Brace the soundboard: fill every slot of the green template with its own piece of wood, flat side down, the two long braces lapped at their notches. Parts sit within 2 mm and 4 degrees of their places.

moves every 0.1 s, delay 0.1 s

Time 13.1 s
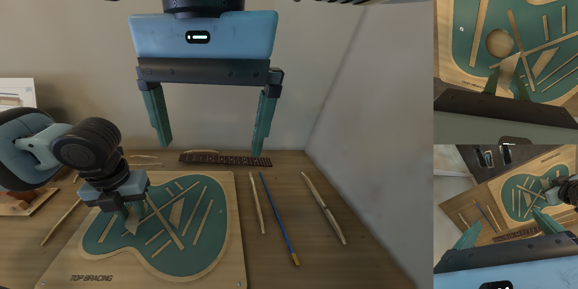C535 R498532289499600501401499515110e568499269 L448592297500600500599500515029e373538276

B494537486
B494538486
B494538485
B494538485
B494537486
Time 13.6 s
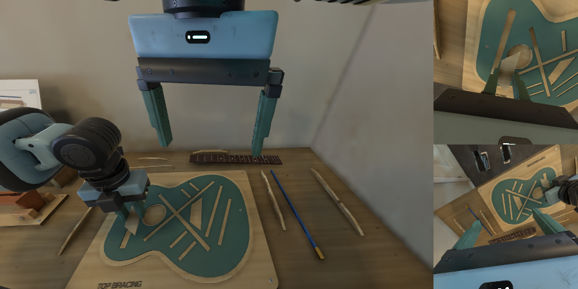C535 R498532289499600501401499515110e567499268 L448592297500600500599500515029e371538277

B494535487
B494533487
B495531488
B495528490
B496524491
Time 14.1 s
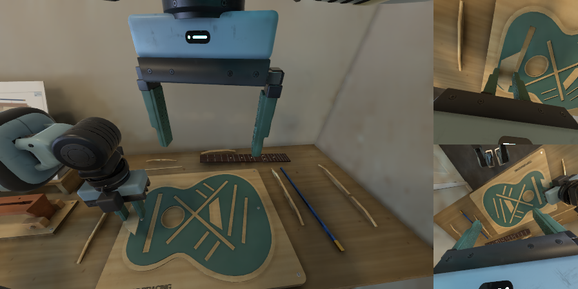C535 R498532289500600501401499515110e569499269 L448592297500600500599500515029e373538276

B497520492
B497516493
L501500500 B498512495
B499508497
hold
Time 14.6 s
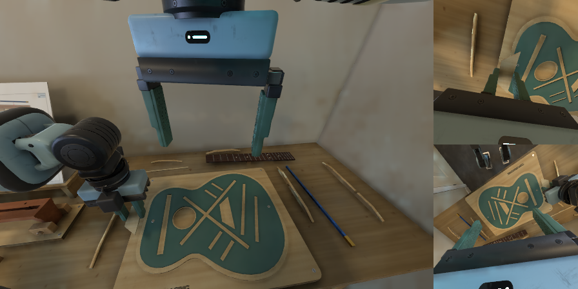C535 R498532289500600501401499515110e569499269 L448592297500600499599500515029e373538276

hold
hold
hold
hold
R510508505500507500460
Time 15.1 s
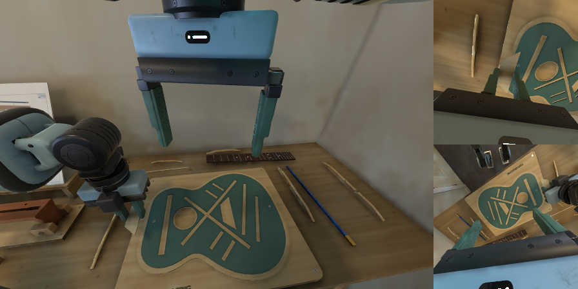C535 R498532289500600501401499515110e568499269 L448592297500600500599500515029e373538276

R522517511500515500460
R533524516500523500460
R539528519500527500460 L503500500
R541529521500529500460 L512498502
R542529521500530500471e534510494 L524496504
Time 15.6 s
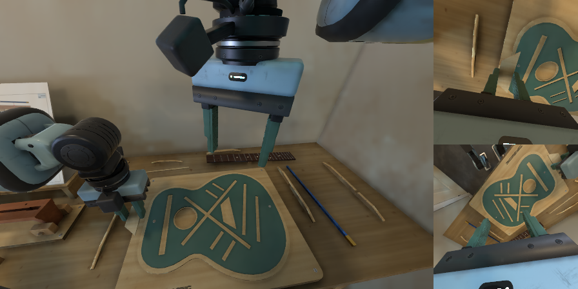C535 R508540294500600501408499540070e581503269 L448592297500600500599500515029e373538276

R543528521500530500500e532509492 L537496506
R543527521500530500500e529510492 L547497507
R543526521500530500500 L552498508
R543526521500530500500 L552500509e551492529
R542526521500530499500 L553502509e552493525
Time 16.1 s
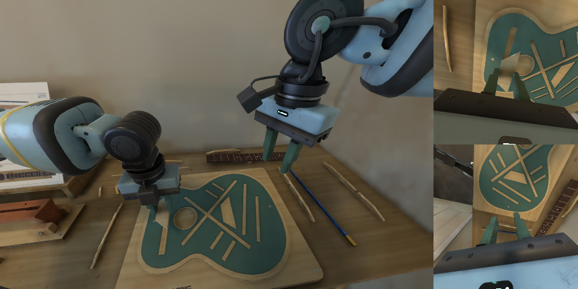C535 R533556306500600501448499585034e597509266 L469590300499600499599501515029e391533291

R542525521500530499500 L553503508e551496521
R543524522500530500500 L551507508e551500517
R543524522500530500500 L549511508
R543524521501530500500 L543515507500500500500
R542523521501530500500e513508495 L533518505
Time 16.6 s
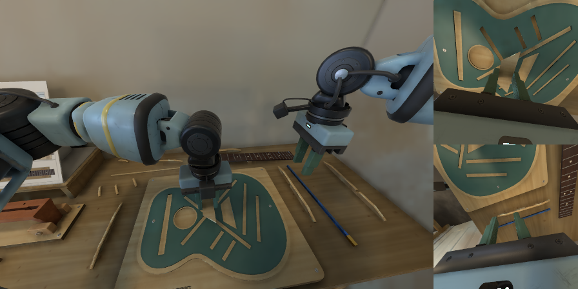C535 R553568317500600500496500600034e608516263 L494592304500600499599501515029e419532302

R543524522500531500500e510510498 L518520503
R543522522500531499500e507511500 L507517502
R543524521500530499500 L500512500
R543521521501530500500
R543522521501531500500
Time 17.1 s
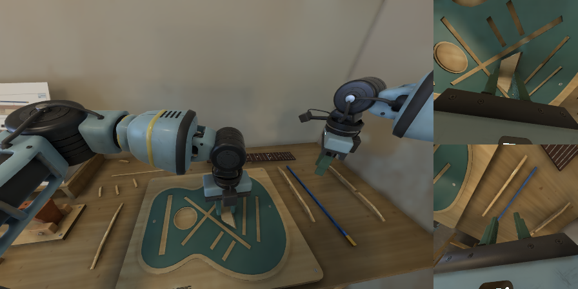C535 R577581329500600500551500586034e614523262 L506602306500600499599501515029e429537305

R543521522500531500500
R543521523500531500500
R543520522500530499500
R540518520500528499500
R536515519501526500500
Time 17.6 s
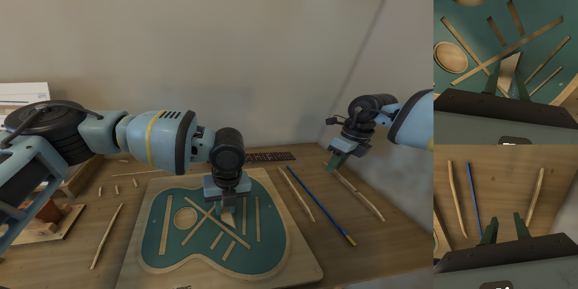C535 R602594342500600499592500539034e613532266 L506602306500600499599500515029e428537305

R528511515501518500500
R520507511501509500500
R510503506
R503501502500501499500
R500499501500500499500
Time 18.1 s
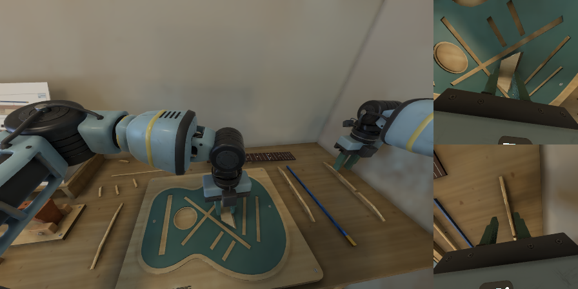C535 R616599348499600500599501511034e607539272 L506602306500600499599500515029e428537305

hold
R499500500
hold
hold
hold
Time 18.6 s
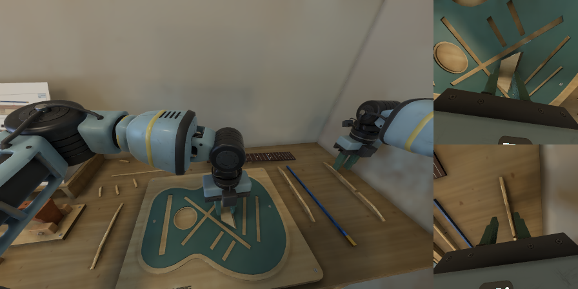C535 R616599349500600500599500511034e607539272 L506602306500600499599500515029e428537305

hold
R503507500 L501500500
R506514500500500500495 L502501501
R505518500 L502501501501501500500
R503516500500500500492 L502501500
R501513500 L502501500501501499500
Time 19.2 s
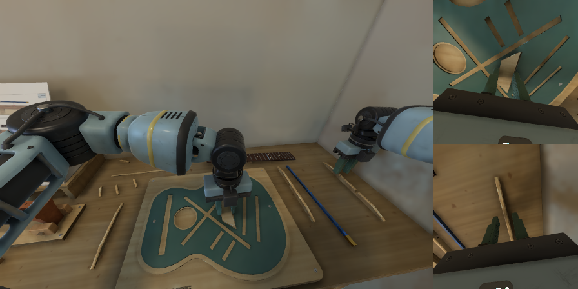C535 R618604349500600500599500511029e607542273 L507602307500600500599500514029e429537305

R500509500 L502501500
R500506500 L502501500501500500500
R500502500 L502501500
L501503500501501500500
L500504500
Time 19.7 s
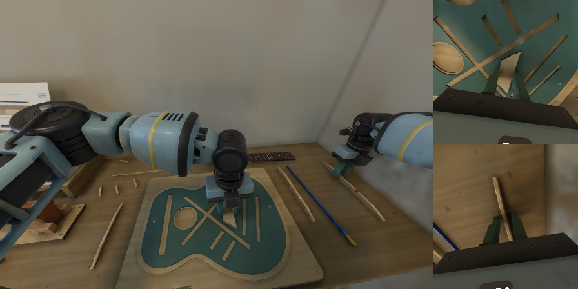C535 R618608348500600500599500511026e607544273 L508603307500600501599500513029e430537305

L499503500500500500500
hold
R500500500500500500474 L500502500
hold
hold
hold
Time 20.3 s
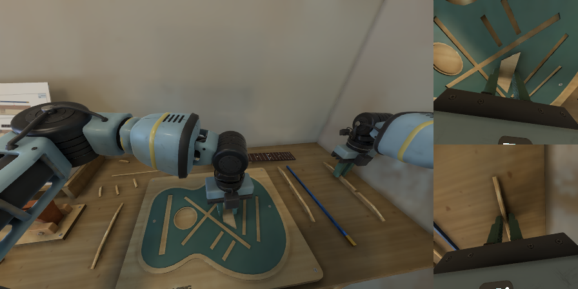C535 R618608349500600500599500511008e607544273 L508603307500600502599500513029e430538305

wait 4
L500500500
hold
hold
hold
L500500500500500500510
L500500500500500500509
hold
hold
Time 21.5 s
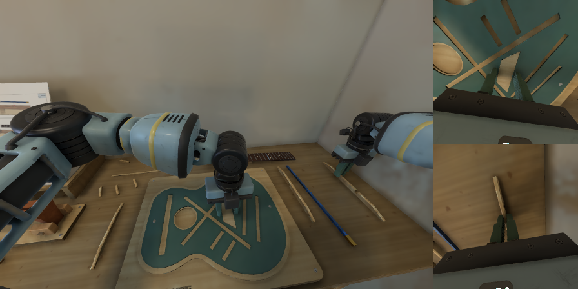C535 R618608348500600500599500511007e607544273 L508603307500600502599499513038e430538305

R500495500 L500497500
R499481500 L499488500
R490471498500502500500 L492481502500499500500
R472472493500505500500 L476483506500496500500
R457478490499508500500 L462489509500494500500
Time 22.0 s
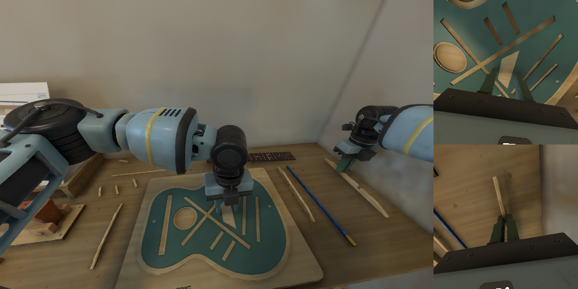C535 R616601348500600500599500510007e607540272 L506599307500600502599500513038e428536305

R449484489499510500500 L456494510500494500500
R448489488499510500500e502491497 L456497511500494500500e459497489
R448493488499510500500e496485498 L457498511500493500500e461497486
R448495488499511501500e491482501 L457498510500493500495e462500485
R447494488500511501500 L456499510500493501500e462502484
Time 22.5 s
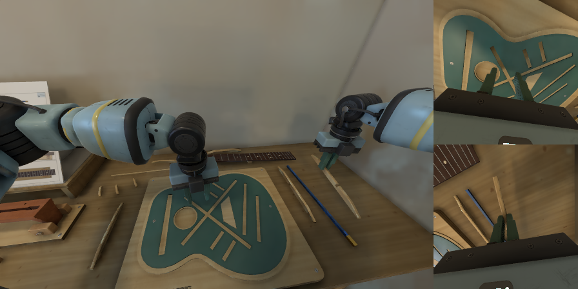C535 R591593342501600500600499493007e609530268 L484595312500600502597499525038e407534299

R447497488500510500500 L455500511499493501500e465504483
R447499488499510500500 L456500511499493501500e465504481
R447498488499510500500 L456500511500494500500e466504479
R447499488499510500500 L456501510500494500500
R447500488500510500500 L456502510500493500500
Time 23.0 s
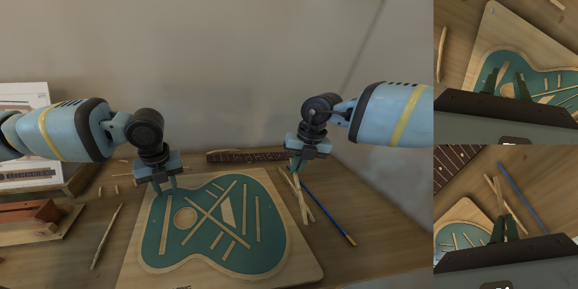C535 R565592336500600499597500476007e601523271 L463595317500600501593500536033e387536289

R447501488500510501500 L456502511500493501500
R447501488500511501500 L456502511500493501500
R447502488499511500500 L456502511500493500500
R447504488499510500500 L456503511500494500500e481504478
R447505489500510500500 L456504511501494501500e483504480
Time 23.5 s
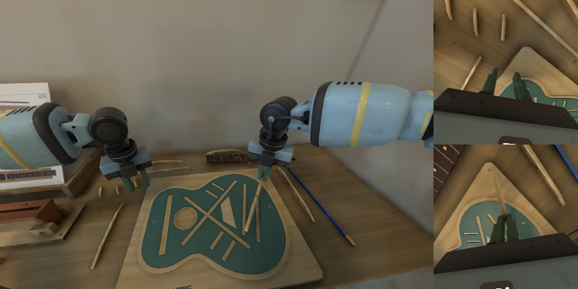C535 R534593329500600499590500456007e587521277 L437596323500600501587500548033e373541277

R449507489500510501500 L458504511501493501500e485505481
R452509489500509501500 L462505509500494501500e488505484
R460512491500507500500 L468505508500495500500e491504488
R475515494500504500500 L476505506
R488514497 L485504504
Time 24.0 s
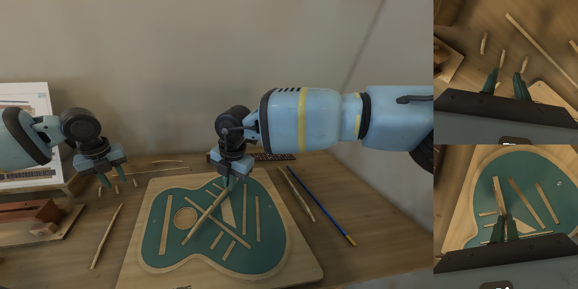C535 R508597323499600499581500441007e569521282 L416598328499600501582500558033e366543267

R497508499 L494502501
hold
L500500500
hold
L501505501500500500496
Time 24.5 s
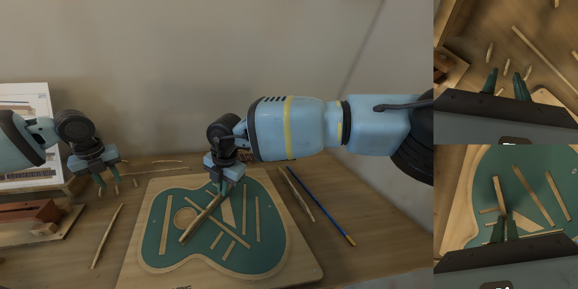C535 R505600322499600499580500440007e567523282 L412599329499600501581500558033e365544266

R501501501 L502517501
R502502500 L502524500500501501493
R502502500500499500500 L502522500
R501502500 L501513500
R501503500 L500506500
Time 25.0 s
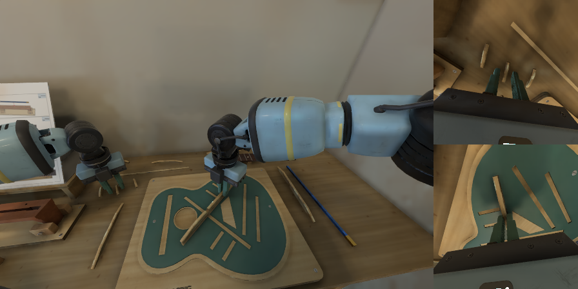C535 R505601322499600499581500441007e567523282 L413608329498600501582501557025e366546267

R501503500
R501502500
R501502500
R501503500
R500504500 L500500500500500500475
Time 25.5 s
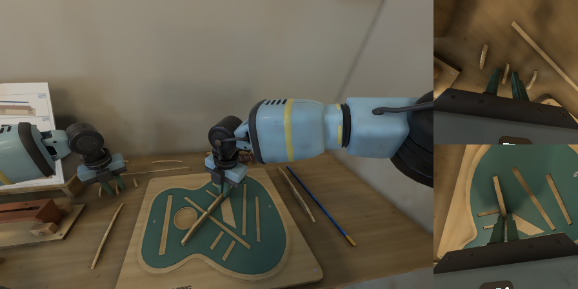C535 R506602322499600499581500441007e567524283 L412609329498600501582501557025e366546267

hold
hold
hold
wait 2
R500501500499500500510
R500501500499500500509
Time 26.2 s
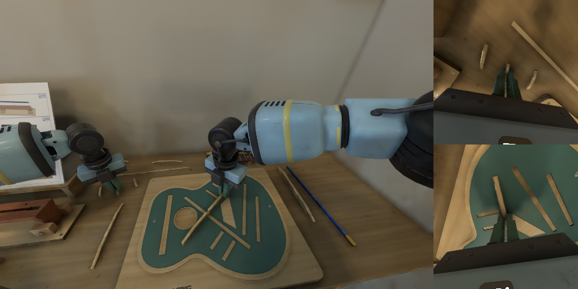C535 R506603322499600499581500441007e567524283 L412609329498600501582501557006e366546267

hold
R500500500500500501500
R501496501500500501518 L500494500
R504487502500498500500e502492497 L501481500
R512481504500496500500e508488495 L510471499500499500500
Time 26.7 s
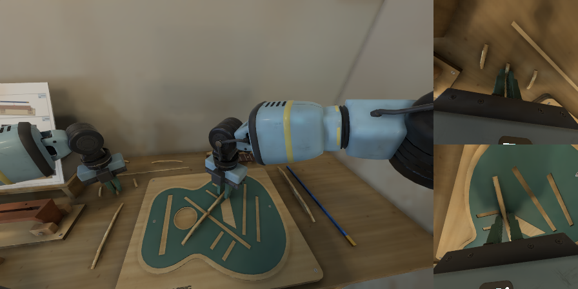C535 R506603322499600498581500441016e567525283 L412608329498600501582501557006e366546267

R524485508501491500500 L528471497500497499500
R534491511501487500500 L544475497500496500500e517486520
R539496513500486500500 L552483496499495500500e522486526
R539497514500486500500 L554488496499494500500e525488528
R538498513500486499500 L554493495499494500500e529490529
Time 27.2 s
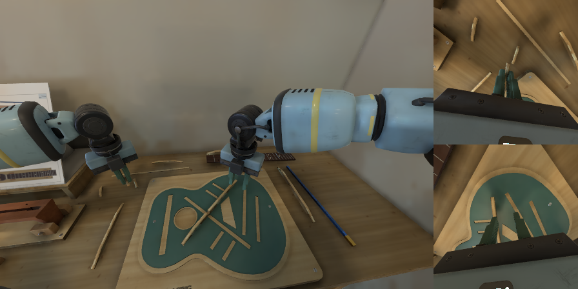C535 R519596327499600499590501456034e577522280 L429595328498600502578500562006e371540274

R537498513501486499500 L554494495500494500500e530489527
R538501513501486500500 L554497495500494500500e534490527
R539501513501486500500 L555498495500494500500
R538501513501486500500 L555499496500494499500
R537503513500486500500 L554501496500495499500
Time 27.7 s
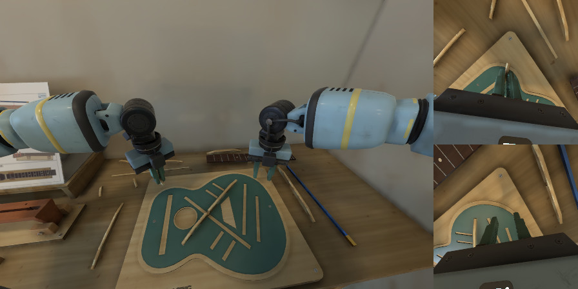C535 R540596334500600500598500481034e589525278 L458592326498600502571501571006e389535290

R538503513500486500500 L554503495500495500500e545494521
R537504513501487500500 L554505495500494500500e545495518
R534506511501488500500 L550507496500494500500e543500515
R528506509501490500500 L542510496500496500500e539504512
R521505508501493500500 L529512498500498499500e526503507
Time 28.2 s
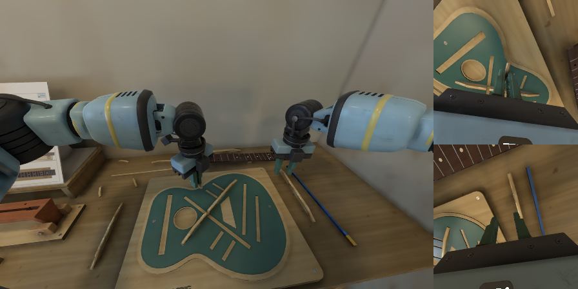C535 R559598341500600500600500506034e598529276 L486594323498600501563500578006e412533301

R514505505500496500500 L517511499500499499500e515506505
R506503502 L506507499e506504502
R501500501
L499500500
hold
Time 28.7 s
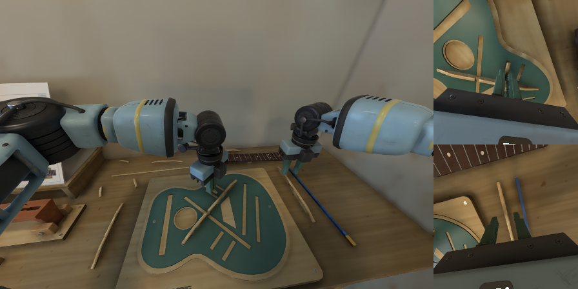C535 R566600343499600501599500513034e600532275 L495599323499600501561500579006e420535303

R500504499500500500496 L500502500
R500515498 L501508500
R501523498500500500492 L502511499
R501521498 L501510499
R500513500 L500506500
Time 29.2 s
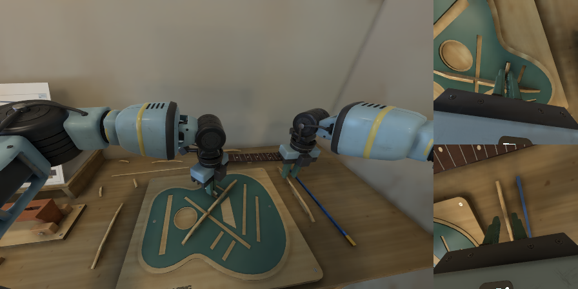C535 R566605343500600501599500513026e600534276 L496602322498600501561500579006e421537304

R500506500 L500504500
L500504500
hold
hold
R500500500500500500474 L500502500
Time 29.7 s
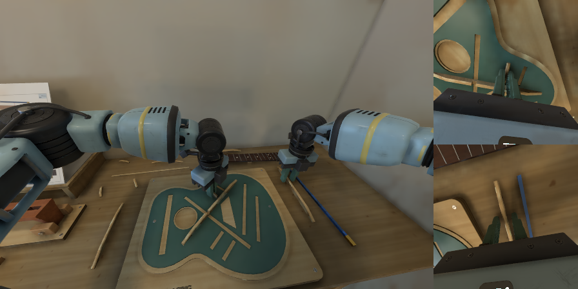C535 R566609343500600501599500513026e600536276 L496603323498600502561500579006e421538304

hold
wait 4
L500500500500500500500
hold
hold
hold
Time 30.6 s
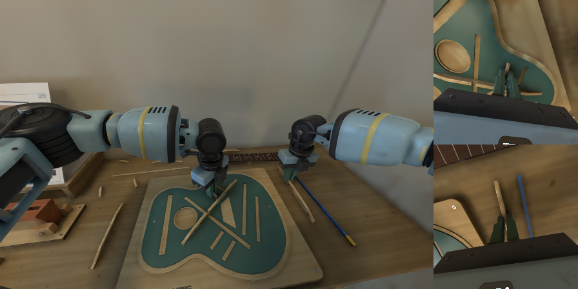C535 R566609342500600501599500513007e600536276 L496603322498600502561500579006e421538304

L500500500500500500510
L500500500500500500509
hold
hold
R500497500 L500498500500500500518
R499485500 L498489500
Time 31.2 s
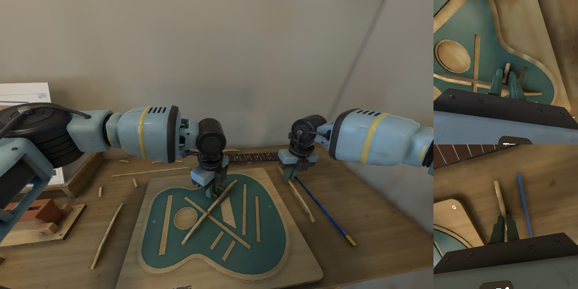C535 R566609342500600501599500513007e600536276 L496603322498600502561500579015e421538304

R495473498500498500500 L494481498499502500500
R481471491500494499500 L480482493500507500500
R467475485500490499500 L467489488500511500500
R458482483500488500500 L461493486500513500500
R456487482499487500500 L460495486499514500500e460497485
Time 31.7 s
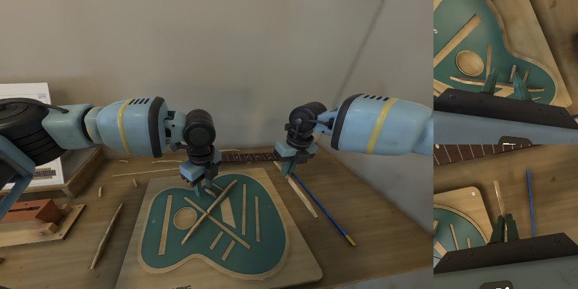C535 R558597339500600501598500521007e599530275 L488597320498600502568500573033e412535302

R456492481499486500500e483490505 L461498486499513500500e460498484
R456494481499486500500 L461499485500513500500e460501481
R456495482500487500500 L461499486500513500500e461502479
R455497481500487500500 L461500486500513500500
R455499481500486500500 L461501486500514500500
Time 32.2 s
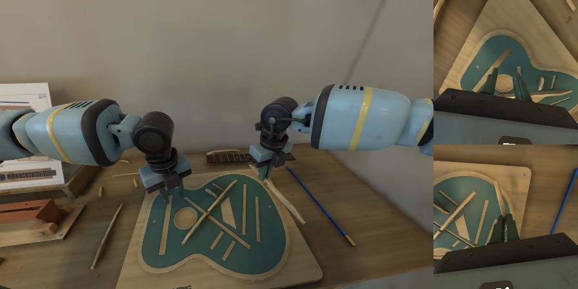C535 R535593329500600501590499545007e590525278 L467595312499600502584500554033e391535292

R456499481499486500500 L461501486500514500500
R456501481499486500500 L460502486500513501500
R455502481500486500500 L460503486500513501500
R455503481500486500500 L461504486500513500500
R457505482500487500500 L462504487500513500500
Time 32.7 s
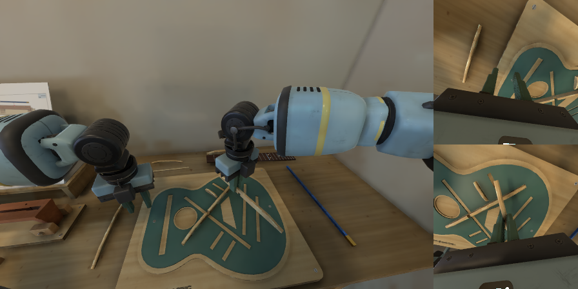C535 R514592320501600500577499564007e576524281 L448596305499600502594500534033e373540276

R459507483500488500500 L464505488500512500500
R464509485500489500500 L469506489500510500500
R474511489500493501500e478505503 L476506492500507500500
R484511493500497501500e486502501 L484504495500504500500
R493507497e494503501 L492502497
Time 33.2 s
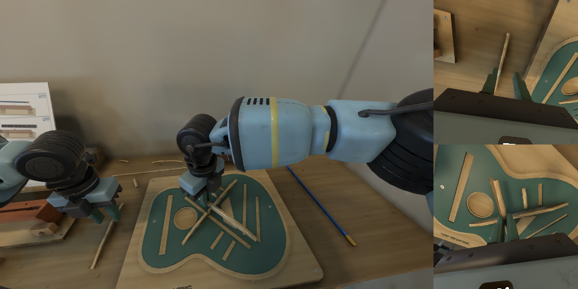C535 R491597310501600501560499580007e561526284 L428599298500600502599500512033e361546258

Re498500500 L498501499
hold
hold
R500501500 L500512502500500501496
R499502500 L500524504500500501492
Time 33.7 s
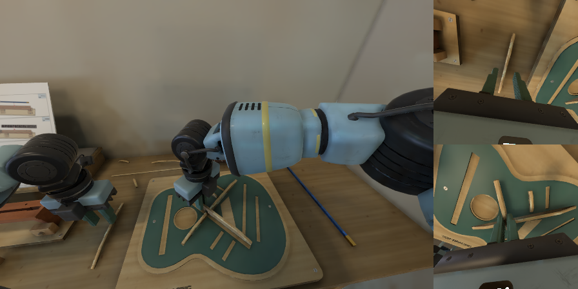C535 R489598309500600501559499580007e559527284 L426599297500600502599500511033e359547255

R499506501 L499523503
R500508501 L499515501
L500508500500500500500
R500502499
hold
